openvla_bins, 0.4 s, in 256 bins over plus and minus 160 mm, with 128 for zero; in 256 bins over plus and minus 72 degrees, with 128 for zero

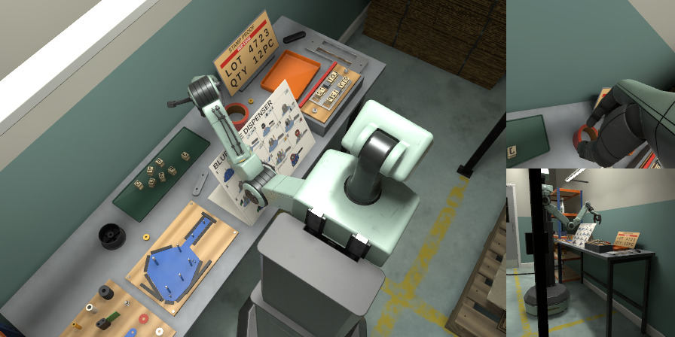R -161 -203 1476, 2 48 88, -10 -87 48, 15, tips 19 32 149, 21 80 151, 8 53 90, -14 48 79. Base. Camera 2296, -2 -50 -87

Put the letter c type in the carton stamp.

54 183 117 128 138 146 34 128 128 128 128 128 128 128 128 128 128 128 128 128 128 128
